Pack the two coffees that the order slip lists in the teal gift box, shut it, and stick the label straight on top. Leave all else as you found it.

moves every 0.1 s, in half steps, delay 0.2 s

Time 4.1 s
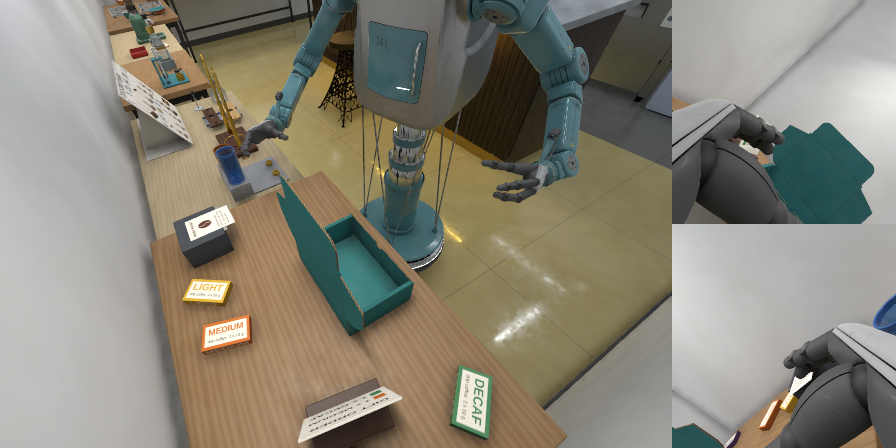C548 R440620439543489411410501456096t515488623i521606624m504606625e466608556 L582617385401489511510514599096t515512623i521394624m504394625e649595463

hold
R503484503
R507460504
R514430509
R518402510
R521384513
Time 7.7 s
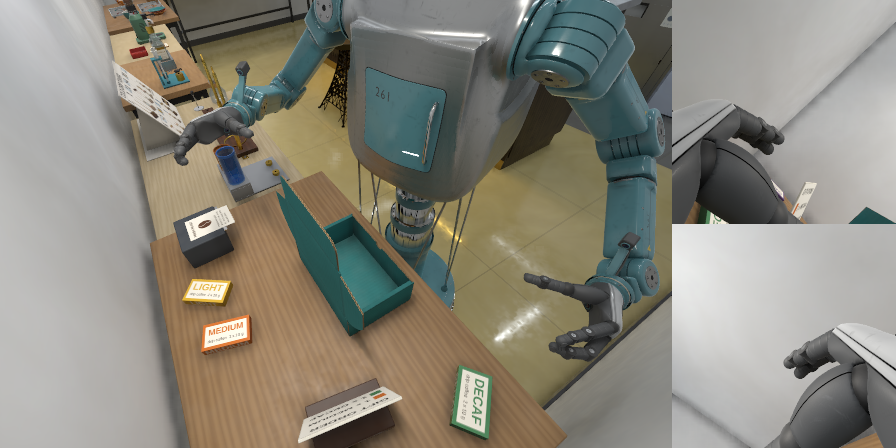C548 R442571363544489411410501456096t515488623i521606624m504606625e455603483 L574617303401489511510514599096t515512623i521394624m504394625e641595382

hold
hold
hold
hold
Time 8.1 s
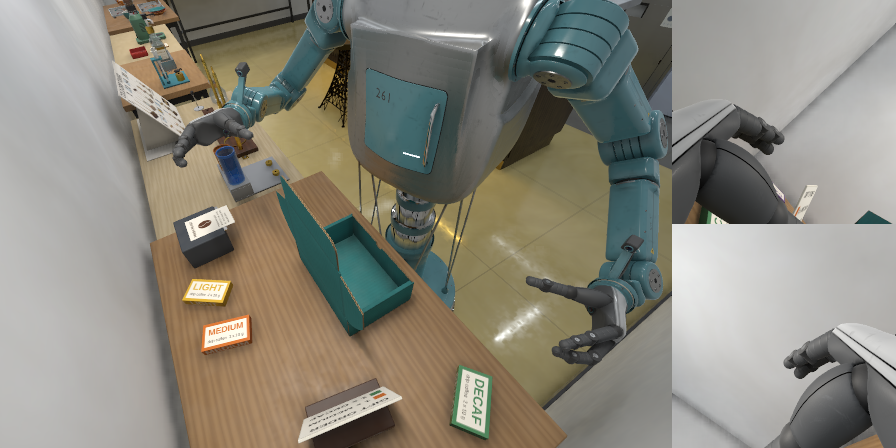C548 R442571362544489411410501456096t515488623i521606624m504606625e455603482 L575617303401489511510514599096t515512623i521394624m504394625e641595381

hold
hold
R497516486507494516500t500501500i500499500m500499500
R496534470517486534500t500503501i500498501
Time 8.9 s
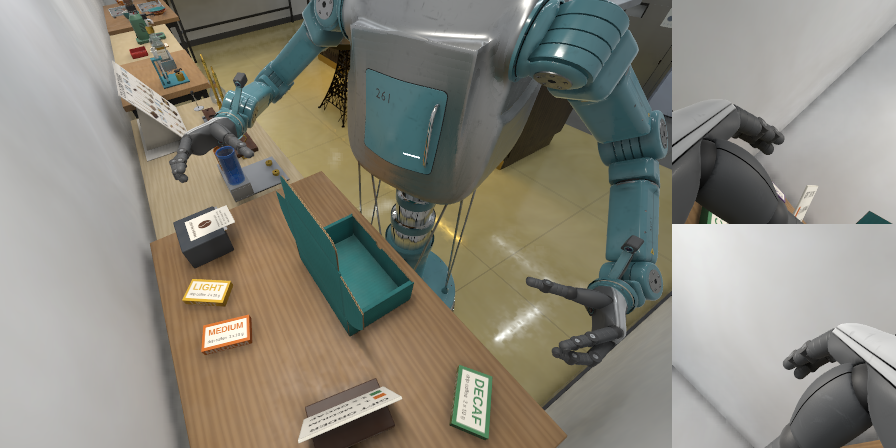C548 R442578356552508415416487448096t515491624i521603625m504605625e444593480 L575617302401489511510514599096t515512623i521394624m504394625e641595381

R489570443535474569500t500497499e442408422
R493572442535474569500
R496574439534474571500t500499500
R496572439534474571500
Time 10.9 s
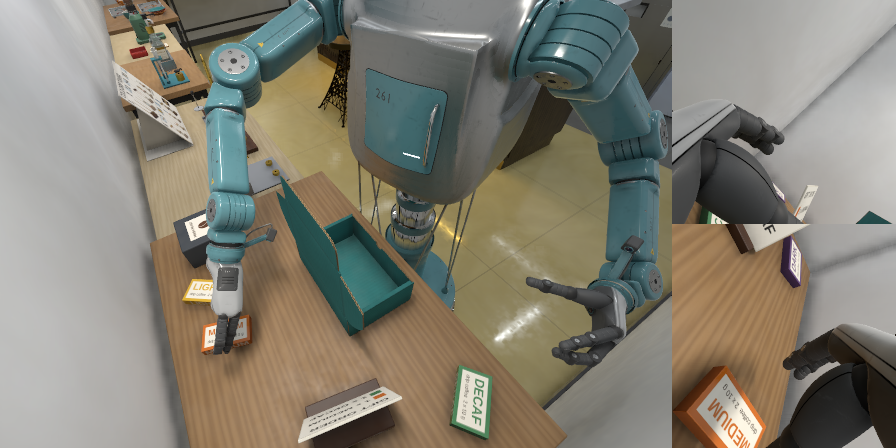C548 R435640314458590490522500402096t515490624i521604625m504604625e447562405 L575617302401489511510514599096t515512623i521394624m504394625e641595381

R492542497t500504500i500502499m500495500
R492536497t500504500i500504498m500495500
R496522499t500505500i500509498m500495500
Rm500495500
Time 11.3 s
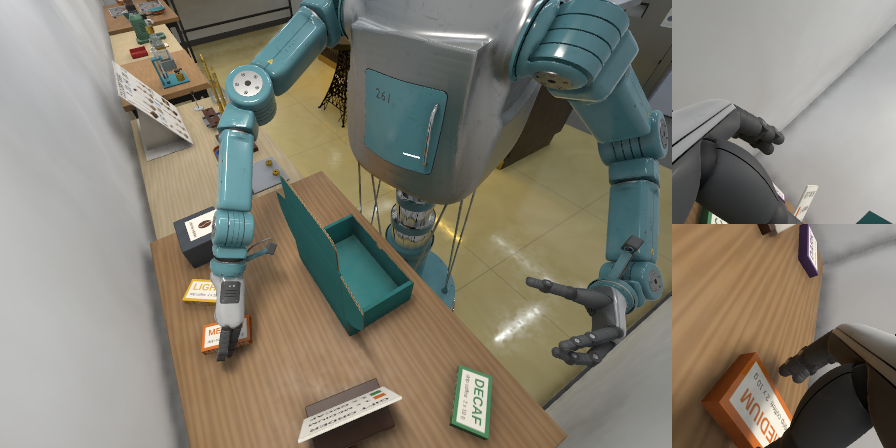C548 R432651314458590490522500402083t515499624i521595627m504598625e452571403 L575617302401489511510514599096t515512623i521394624m504394625e641595381

R499500499t500504500m500495500
Rt500504500m500495500
Rt500504500m500495500
Rt500504500m500495500
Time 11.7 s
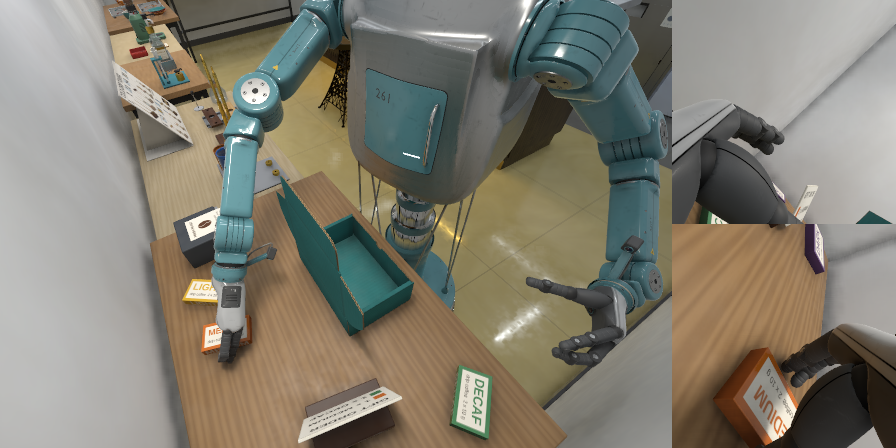C548 R432654313458590490522500402078t515503624i521601626m504592625e455574403 L575617302401489511510514599096t515512623i521394624m504394625e641595381

Rt500504500m500495500
Rt500504500m500495500
Rt500504500m500495500
Rt500504500m500495500
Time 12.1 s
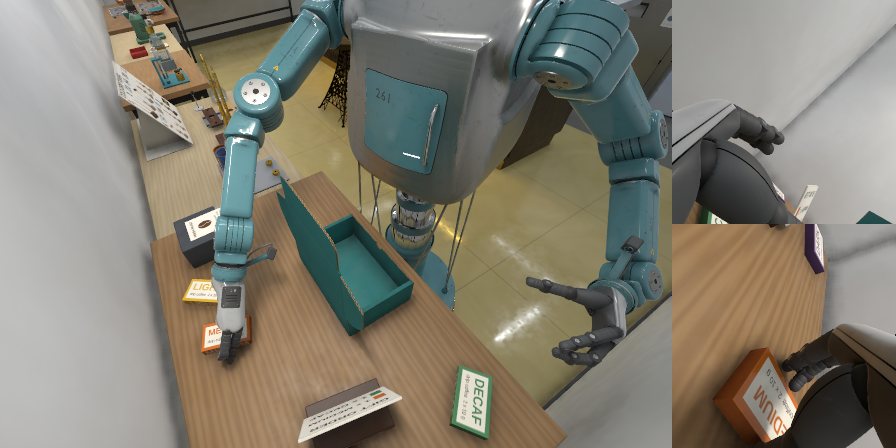C548 R432654313458590490522500402071t515508624i521602626m504586625e455574402 L575617302401489511510514599096t515512623i521394624m504394625e641595381

Rm500495500
Rt500499500m499500500
Rt500503500i500499501m500499500
Rt500508499i500496501m500498499
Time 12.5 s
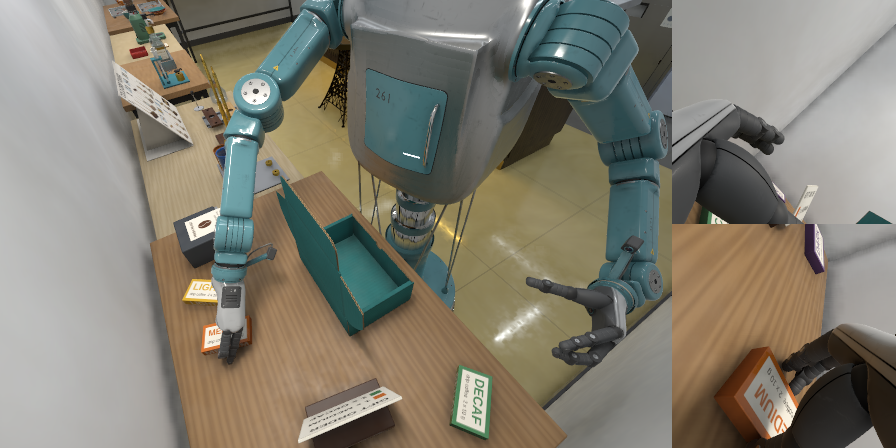C548 R432654313458590490522500402066t516511624i521602626m504581625e455574402 L575617302401489511510514599096t515512623i521394624m504394625e641595381

Rt500511499i500495501m500497499
Rt500509499m500496499
Rt499508499i500496501m500493499
Ri500497501m501491499
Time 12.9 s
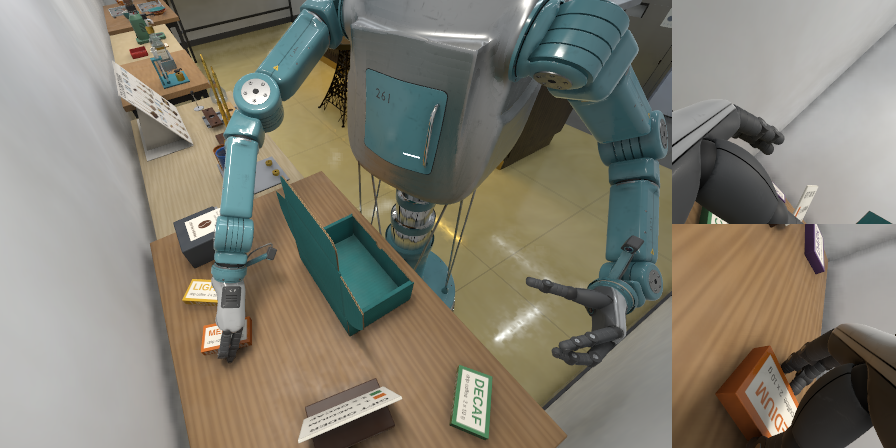C548 R432654313458590490522500402062t516513624i521599626m504582625e455574403 L575617302401489511510514599096t515512623i521394624m504394625e641595381

hold
R500498500
hold
R500490500
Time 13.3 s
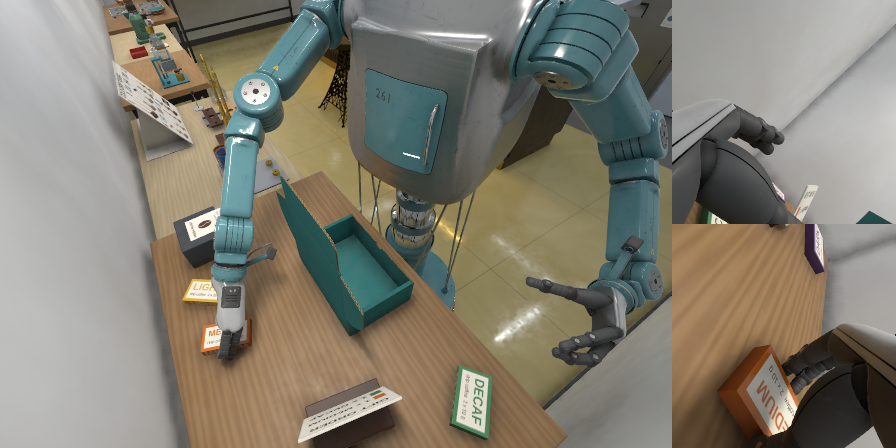C548 R432654313458590490522500402059t516514624i521595627m504582625e455574403 L575617302401489511510514599096t515512623i521394624m504394625e641595381

R504478501
R507458501
R511440503
R511432503
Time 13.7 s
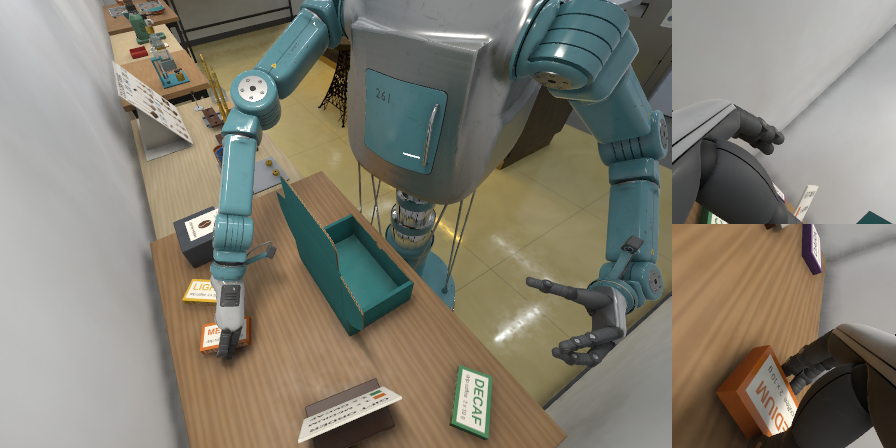C548 R432651313458590490522500402059t516514624i521594627m504582625e453572403 L575617302401489511510514599096t515512623i521394624m504394625e641595381

R511440503
R507458501
R504480501
Re499490499
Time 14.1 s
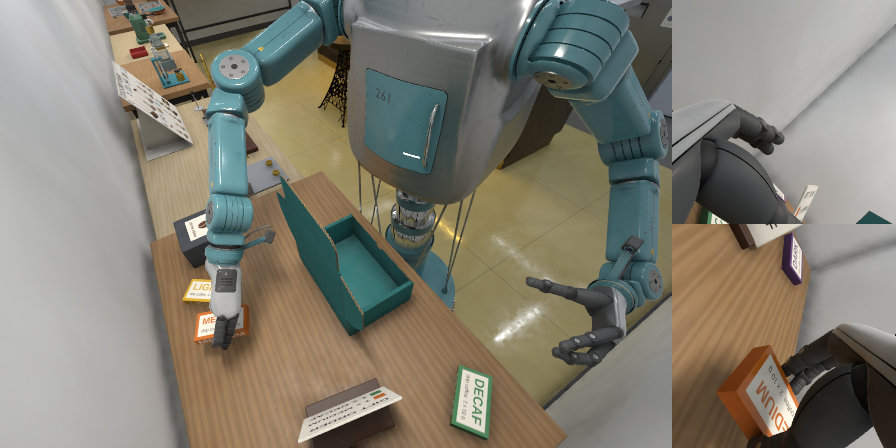C548 R434639314457590490522500402059t516514624i521594627m504582625e446563406 L575617302401489511510514599096t515512623i521394624m504394625e641595381

hold
hold
R500500500
R500492500e499508507 L500492500e510484493
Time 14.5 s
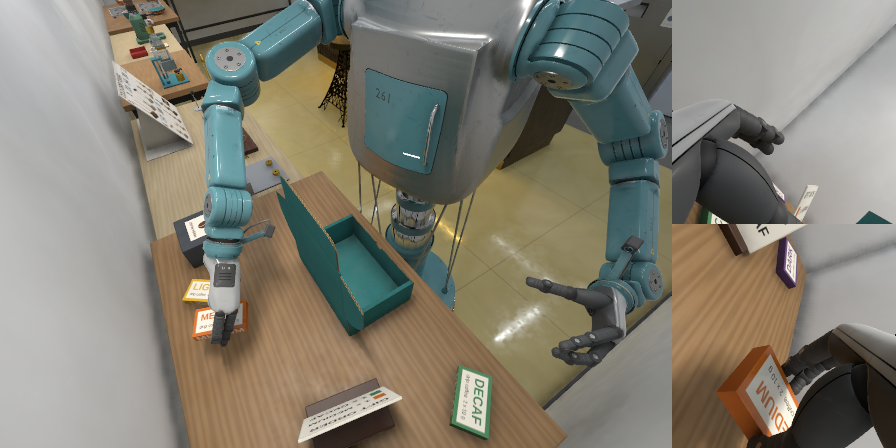C548 R435636314458590490522500402059t516514624i521594627m504582625e445560407 L575617302401489511510514599096t515512623i521394624m504394625e641595381

R500476500e501512516 L500478500e520460483
R500460500499500501500e507506518 L500462500e526442478
R500448500e511496517 L501450501e527434479
R499448501e513488513 L501448501e524434482
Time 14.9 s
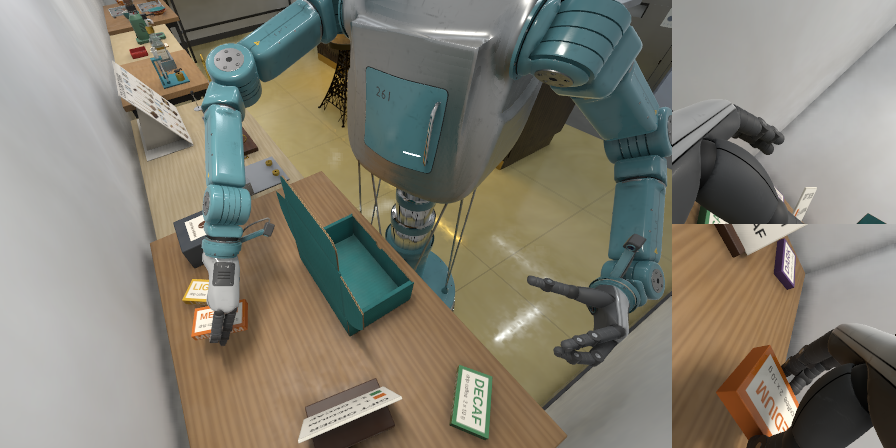C548 R435634314458590490522500402059t516514624i521594627m504582625e445562408 L575615302401489511510514599096t515512623i521394624m504394625e643592379

R499452501e516484510 L500452500e518440485
R500456500e517480506 L500456500e514446486
R501458499e518480504 L500458500e511448486
R500458500e520480503 L500458500e511448486
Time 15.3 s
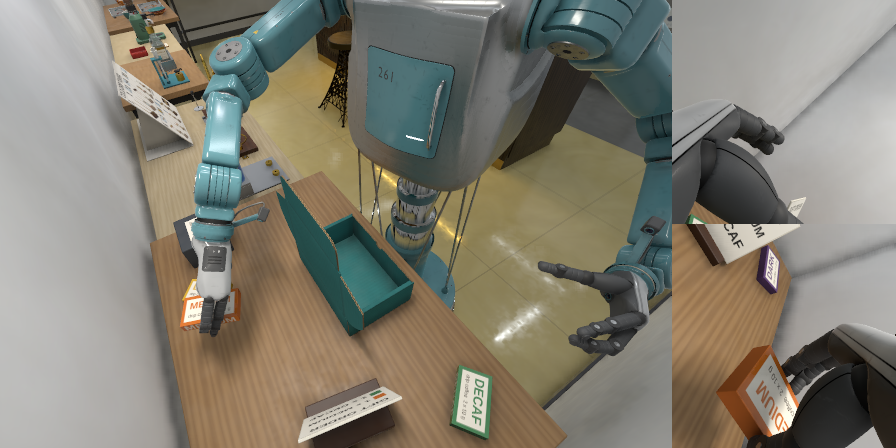C548 R434623314457590490522499402059t516514624i521594627m504582625e447559411 L575604302401489511510514599096t515512623i521394624m504394625e648578376

R500458500e521480502 L500458500e511444483
R500466500e525480500 L500464500e510448482
R500480500e525490497 L499476501e506458480
Re518504499 Le507478484
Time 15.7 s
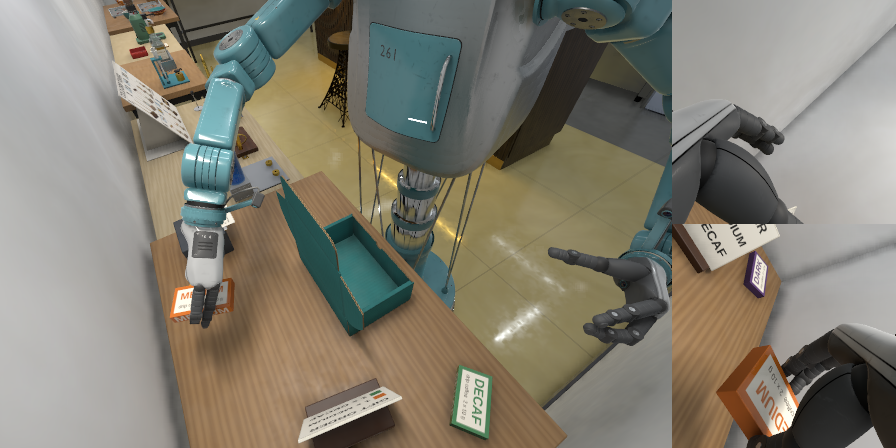C548 R434614314457590490522499402059t516514624i521594627m504582625e452555412 L575595302401489511510514599096t515512623i521394624m504394625e651567373

hold
hold
R500496500500500500500 L500498500
R500498500
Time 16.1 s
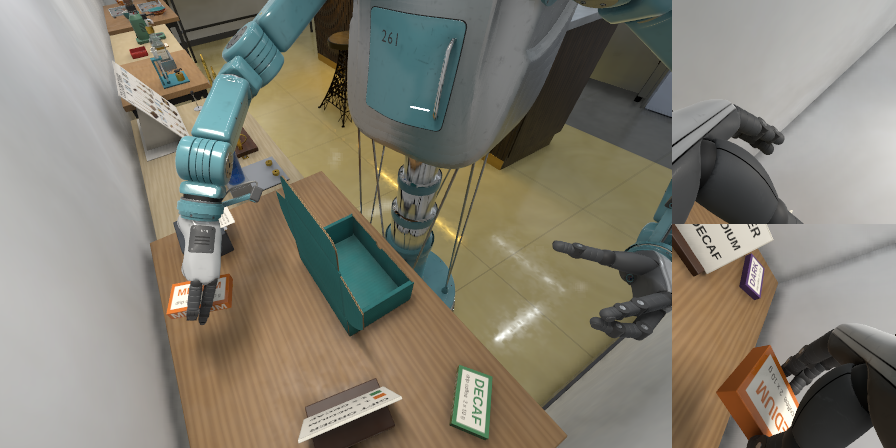C548 R435612314457590490522500402059t516514624i521594627m504582625e455554412 L575592302401489511510514599096t515512623i521394624m504394625e652561370

R500500503 L500500500t500499500i500501500m500502500
R498502524500498500500 L484508507490506493500t500495501i500503501
R495506555 L467518518477516483500t500499500i500501500m500501500
R492510589500496500500 L450530529463526474500
